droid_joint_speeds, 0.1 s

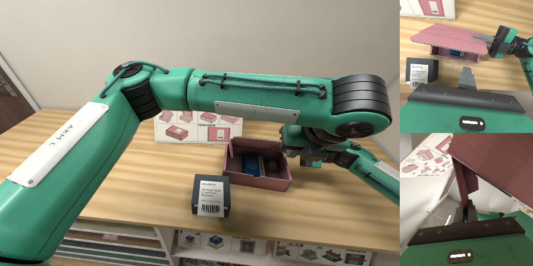R joints 37 63 -44 97 -22 58 -132, 567 -254 144, 11 99 -2, -75 7 -65, 8. L joints 103 -11 -82 95 78 -98 98, 448 -216 242, 42 -5 -91, -11 -99 0, 0. Torso joints 614. Base. Camera 140 3 555, 76 5 -64, 7 -100 0

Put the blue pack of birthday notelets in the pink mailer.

[-0.27, 0.00, 0.14, 0.08, -0.05, -0.03, -0.75, 1.00, -0.01, 0.03, -0.15, -0.06, -0.03, 0.16, -0.06, 1.00, 0.008, 0.000, 0.000, 0.00]
